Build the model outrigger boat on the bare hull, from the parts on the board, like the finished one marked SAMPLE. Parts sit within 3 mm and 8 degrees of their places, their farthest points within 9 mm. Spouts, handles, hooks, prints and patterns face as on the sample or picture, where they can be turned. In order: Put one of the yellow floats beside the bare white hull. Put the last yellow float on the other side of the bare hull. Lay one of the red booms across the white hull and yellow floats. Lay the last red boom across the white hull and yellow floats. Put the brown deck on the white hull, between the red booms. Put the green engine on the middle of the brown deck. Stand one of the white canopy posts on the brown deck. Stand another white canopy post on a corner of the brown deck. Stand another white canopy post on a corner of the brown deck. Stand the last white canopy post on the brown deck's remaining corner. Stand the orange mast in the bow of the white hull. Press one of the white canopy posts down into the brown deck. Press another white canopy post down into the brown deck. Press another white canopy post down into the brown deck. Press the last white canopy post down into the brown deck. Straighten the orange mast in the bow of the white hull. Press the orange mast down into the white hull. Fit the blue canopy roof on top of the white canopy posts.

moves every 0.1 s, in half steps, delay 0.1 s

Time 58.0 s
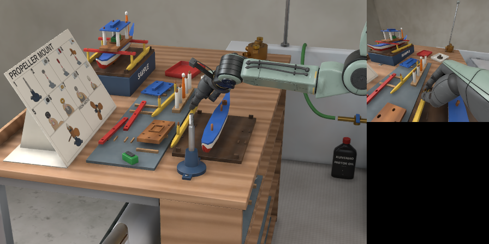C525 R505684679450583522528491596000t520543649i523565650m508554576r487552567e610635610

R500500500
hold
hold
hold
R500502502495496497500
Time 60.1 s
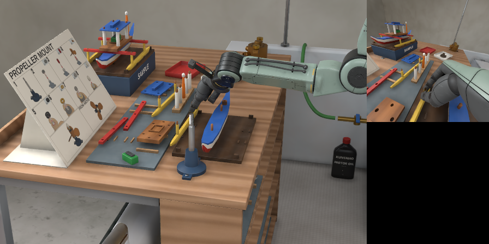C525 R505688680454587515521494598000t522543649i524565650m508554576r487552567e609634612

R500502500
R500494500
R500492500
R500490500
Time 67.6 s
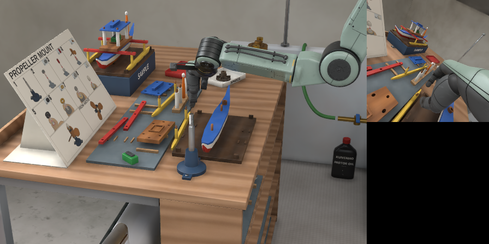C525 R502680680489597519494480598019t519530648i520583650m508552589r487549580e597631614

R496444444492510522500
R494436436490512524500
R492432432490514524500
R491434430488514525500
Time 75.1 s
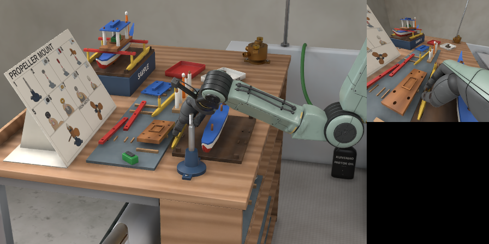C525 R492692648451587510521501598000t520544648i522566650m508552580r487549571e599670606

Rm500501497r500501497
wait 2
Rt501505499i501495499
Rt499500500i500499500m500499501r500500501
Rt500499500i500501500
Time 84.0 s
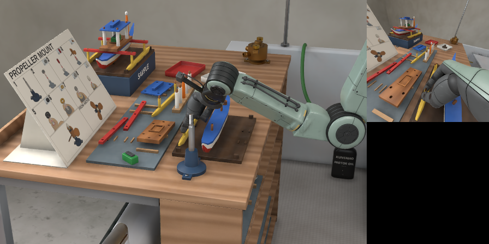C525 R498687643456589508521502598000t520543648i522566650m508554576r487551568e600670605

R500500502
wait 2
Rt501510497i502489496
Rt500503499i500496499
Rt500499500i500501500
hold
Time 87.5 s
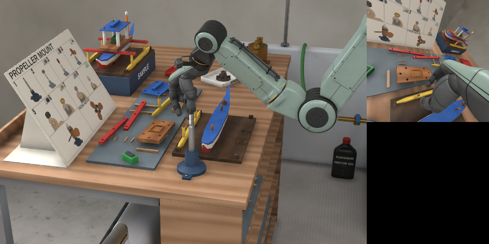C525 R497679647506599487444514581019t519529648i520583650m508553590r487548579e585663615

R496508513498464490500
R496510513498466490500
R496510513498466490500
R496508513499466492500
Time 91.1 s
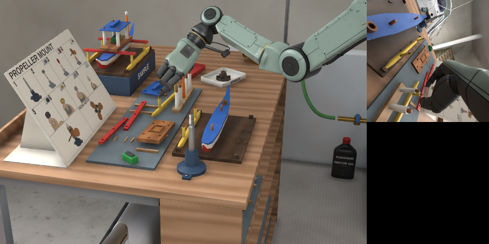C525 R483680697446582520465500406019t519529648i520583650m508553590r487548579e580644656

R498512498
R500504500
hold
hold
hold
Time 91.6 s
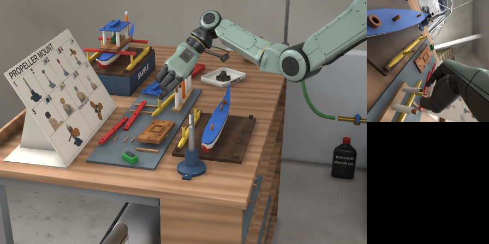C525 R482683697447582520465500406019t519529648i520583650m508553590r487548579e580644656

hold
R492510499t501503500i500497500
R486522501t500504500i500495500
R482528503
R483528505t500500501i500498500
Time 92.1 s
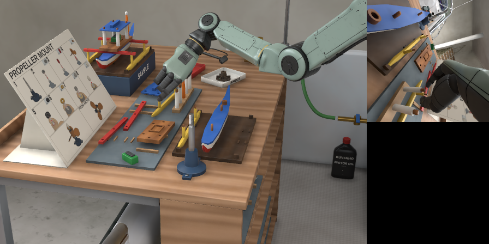C525 R481685697447582520465500406016t519532648i521580650m508553590r487548579e579643656

R487522505t501504500i501495499m500500498r500500499
R491514504t500501500i500499500m499500500r500500501
R494508501t500501500r500500501
R498506500i499502500m500500501
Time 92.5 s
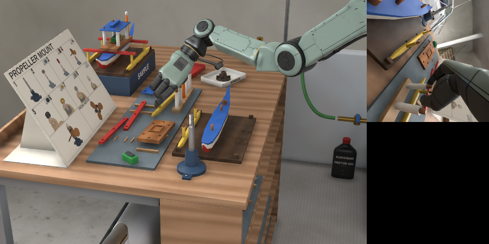C525 R477690698447582520465500406010t520535649i521576650m508553589r487548579e576640657

R498502500
hold
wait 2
Rt500504500i500498501
Rt500506500i500497501
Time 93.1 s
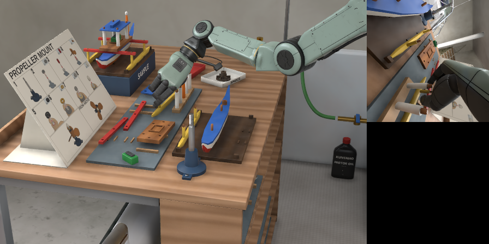C525 R477691698447582520465500406012t519534649i521578650m508553589r487548580e576639657

R500498500i501495500
Rt500505500i501493500
Rt500505500i501493500
Rt500505500i501494500
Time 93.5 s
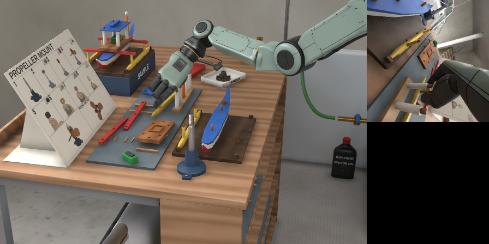C525 R477691698447582520465500406003t520540649i521573650m508553589r487548580e576640657

Rt500505500i501493500
Rt500501500i500496500
Rt500504498i500494497m500500499r500500499
Rt501508497i502491496m500500496r500500496
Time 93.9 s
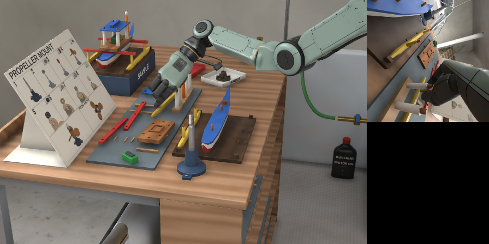C525 R477691698447582520465500406000t520543649i522568652m508553589r487548580e576639657

Rt501510496
Rt501511497i502491497m500500496r500500496
Rm500500496r500500497
Rt501509498i501490497m500500496r500500497
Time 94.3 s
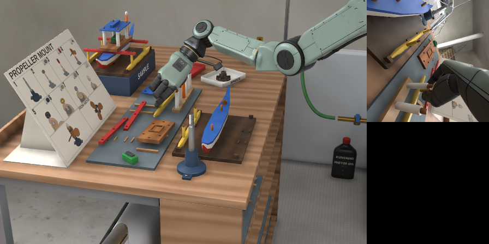C525 R477691698447582520465500406000t520545648i523566650m508553585r487549576e576640657

Rm500500496r500500497
Rt501509497m500500496r500501497
Rt501510497m500500496r500501497
Rm500500497r500501497
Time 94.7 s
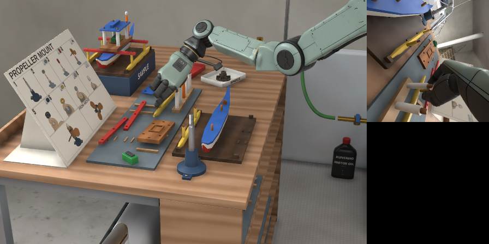C525 R477691698447582520465500406000t520545649i522566651m508553580r487549572e576639657

Rm500501497r500501497
hold
hold
Rt501505499i501495499
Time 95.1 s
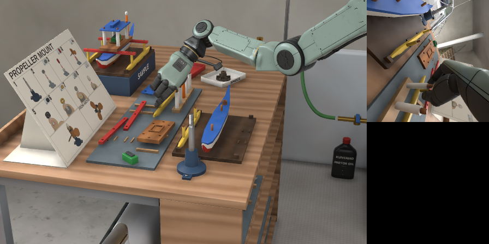C525 R477691698447582520465500406000t520545648i522566651m508554576r487550568e576639657

Rt501500500i500499500m500499501r500500501
Rt500499500i500501500
hold
Rt500500499i500501499
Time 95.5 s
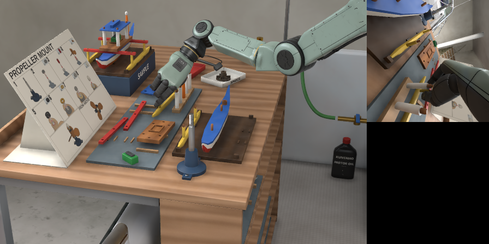C525 R477691698447582520465500406000t520543649i522567651m508553577r487550569e576639657

Rt500499500
Rt500495500i499505500m500500501
Rt500492500i499509500m500500502r500498505
Rt500492500i499509500m500499508r500499506
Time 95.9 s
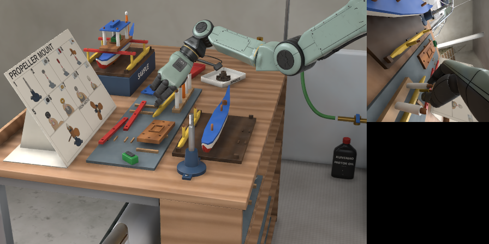C525 R477691698447582520465500406000t520542649i522568650m508553577r487550569e576639657

Rt500496500r500499507
Ri499502500m500500504r500500506
Rm500500503
Rm500500503
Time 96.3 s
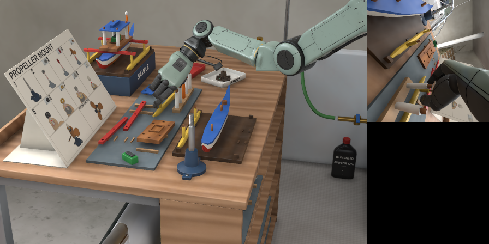C525 R477691698447582520465500406011t520535649i521578650m508552584r487549577e576639657

Rr500500501
Rm500500503
hold
R504500499m500501502
R508500497
hold
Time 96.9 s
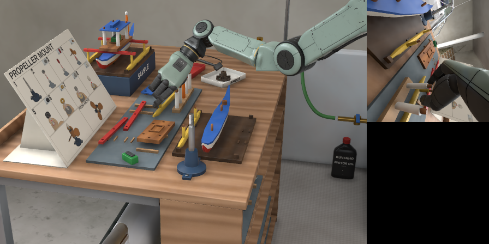C525 R477691698447582520465500406011t520535649i520578650m508552589r487549579e576640657

hold
R498500500
hold
hold
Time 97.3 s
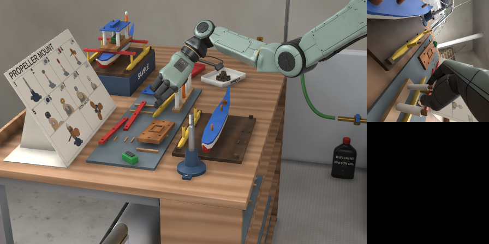C525 R478691698447582520465500406012t520535649i520578650m508552590r487549579e577640657

hold
Rt500503500i501496500
Rt500505500i501494500
Ri501494500
Rt499504500i500494500
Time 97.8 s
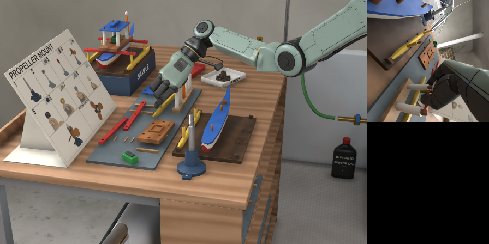C525 R478691698447582520465500406006t520538649i521574650m508553590r487549579e577640657

Rt499504500i500494500
Rt500504500i501494500
Rt500504500i501494500
Rt500502500i500497500
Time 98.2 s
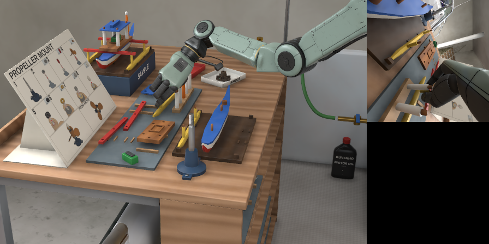C525 R478691698447582520465500406000t519542649i522567651m508553590r487549579e577640657

Rt501503499i501495498m500500499
Rt501507497i501492496m500500496r500500497
Rt501509497i502491496
Rt501509497m500500496r500500496
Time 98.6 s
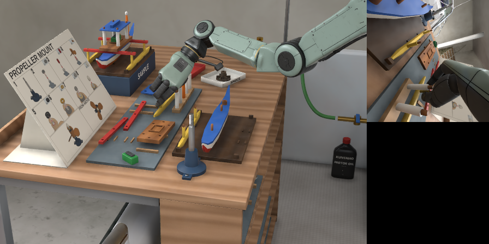C525 R478691698447582520465500406000t520543648i522565650m508553587r487549578e577640657

R500498500m500500496r500500497
Rt501509498i501491498m500500496r500500497
Rm500500496r500500497
Ri501490497m500500496r500501497
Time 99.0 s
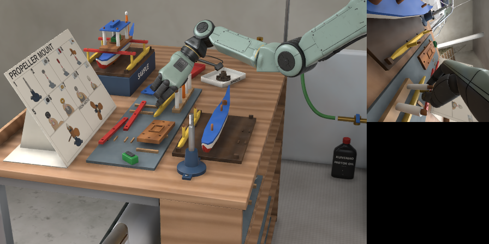C525 R478691698447582520465500406000t520543648i522566650m508553582r487549574e577640657

Rt501509497m500500496r500501497
Rm500500497r500501497
Rt501510497m500501497r500501497
hold
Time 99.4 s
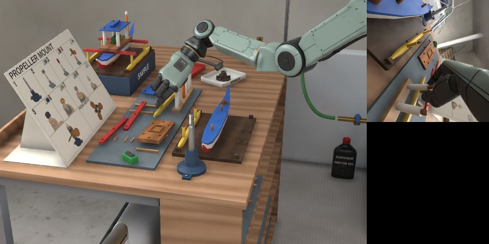C525 R478691698447582520465500406000t520543648i522565650m508553577r487550570e577640657

hold
Rt501505499i501496499
Rt500500499i500499500m500499501r500500501
Rt500499500i500501500
hold
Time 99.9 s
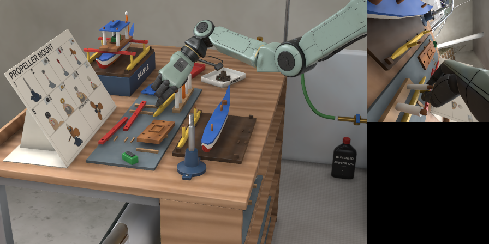C525 R478691698447582520465500406000t520542649i522566651m508554576r487551568e577640657

Rt500499500i500501500
Ri500501500
Rt500495500i499505500m500500501
Rt500492500i498511499m500500502r500498505
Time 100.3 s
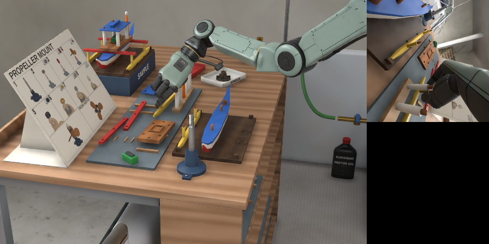C525 R478691698447582520465500406000t519540648i522567651m508553577r487551569e577640657

Rm500499508r500498507
Rt500497500i499507500r500498507
Rm500500504r500500505
Rt500501500m500500503r500500503
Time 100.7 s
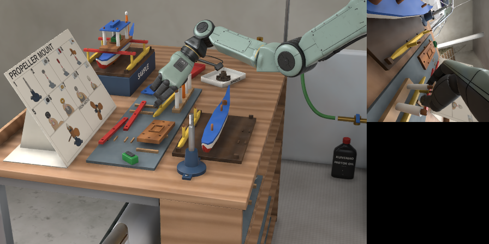C525 R478691698447582520465500406012t519533649i520578650m508552584r487548577e577640657

Rr500500502
Rm500500503
Rm499500503r500500501
hold
R502500500m500501502
R506502499m500501501
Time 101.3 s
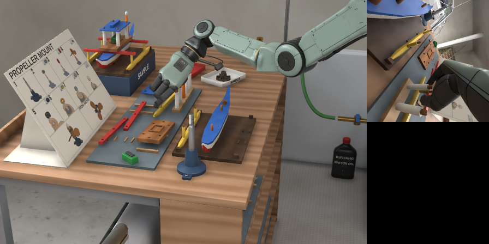C525 R478691698447582520465500406012t519534649i520579650m508551589r487548580e577640657

R508502499
R502500500
hold
hold
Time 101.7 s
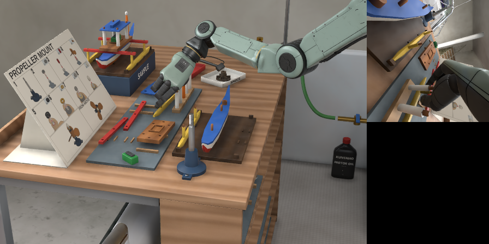C525 R478691698447582520465500406012t519534649i520578650m508552589r487548580e577641657

hold
Rt500501500i500497500
Rt500505500i501494500
R500498500i501494500
Rt500504500i501494500
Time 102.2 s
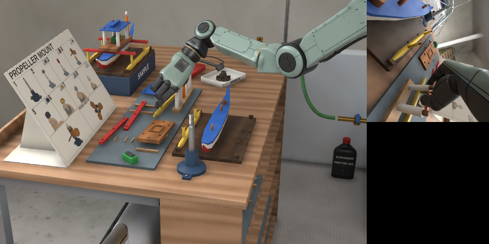C525 R478691698447582520465500406009t519536649i521576651m508552589r487548580e577641657

Rt500504500i500494500
Rt500504500i501494500
Rt500504500i501494500
Rt500504500i501494500
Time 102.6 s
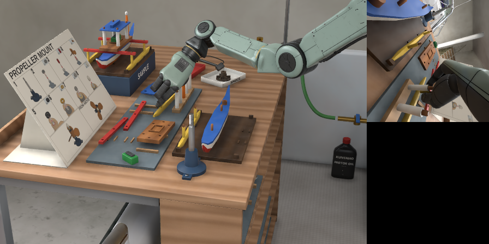C525 R478691698447582520465500406000t520541649i522568651m508552589r487548580e577641657

Rt500502499i500496498
Rt501506498i501492497m500500497r500500498
Rt501510497i501490496m500500496r500500496
Ri501491497m500500496
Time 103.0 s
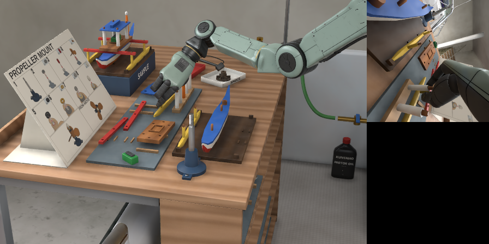C525 R478691698447582520465500406000t519542649i522566650m508552589r487548579e577641657

Rt501510497i502490497m500500496r500500496
Rt501508498i502492498m500500496r500500497
Rt501505498i501495498m500500496r500500497
Rt500504499i500495498m500500496r500501497
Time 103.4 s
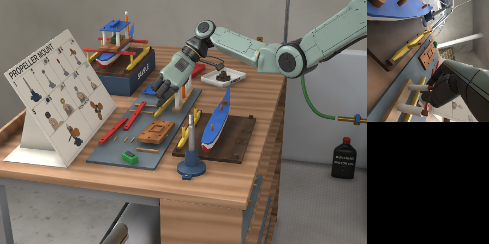C525 R478691698447582520465500406000t520543648i522566651m508553583r487548574e577641657

Rm500501498
Rr500501499
Rt501505499i501496499m500500501
hold
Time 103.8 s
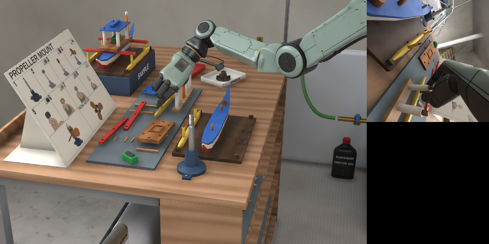C525 R478691698447582520465500406000t519542649i522566650m508553580r487549571e577641657

hold
R500478500t501507498i501493498
R500454500m500500499r500501499
R500434500i501492498m500500498r500501498
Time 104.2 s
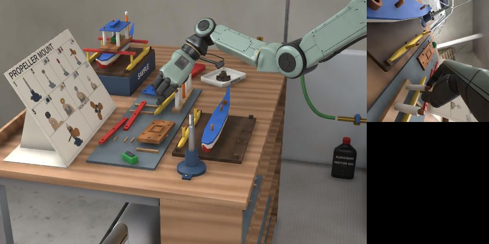C525 R478687698447582520465500406000t520542649i522566651m508553581r487550571e577641657

R500422500t501507498m500501497
R500414500t501508498i501491497
R500414500500500500500t501510497i502490496m500501498r500501499
R500416500t501511497i502489496r500501498
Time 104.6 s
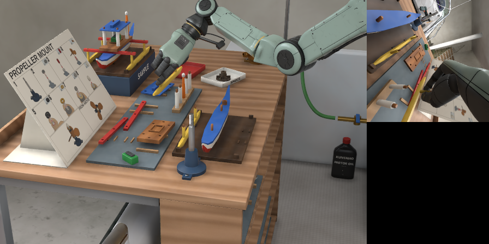C525 R478670698447582520464500407000t520542649i522565651m508554578r487551569e576639658

R498416500t501513496i502488496m500500499
R500416498t501512497i501490497m500500499
R502414498t501510497i501491497
R508418490t502508498i501492497
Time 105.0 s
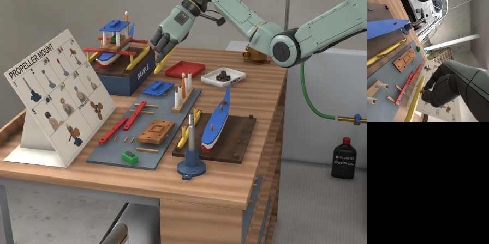C525 R478651698446582521464500407000t519543649i522566651m508554576r487552567e573635660

R517426481t502509497i502490496
R537456459500498500500t502508498i501492498
R555490437500496500500t501510497i501491497
R564518427500496500500t502511496i502489496
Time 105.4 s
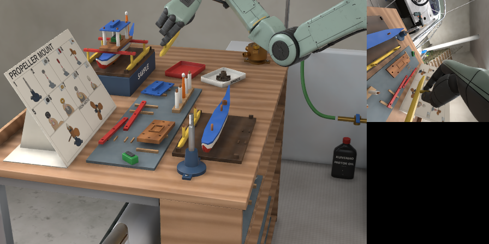C525 R485638691446582521465501406000t520542649i522566651m508554576r487552567e573634661

R566534427500496500500t502513496i502487495
R566542427t502515495i502486495
R564542427500496498500t502516495i502485494
R563540425
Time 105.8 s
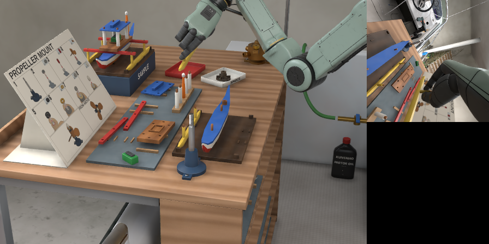C525 R499645675445581520467501406000t520543648i522565650m508554576r487552567e582649650

R565542425498496498500
R565542425498496498500
R566540427500496498500
R566540427500496498500
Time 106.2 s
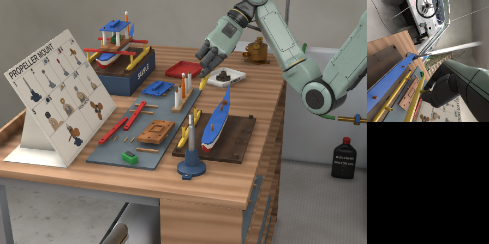C525 R513653659445582519469501405000t519543648i522565650m508554576r487552567e594661638

R564542427498496498500
R563542425498496500500
R564544427500496500500
R559556434500496498500
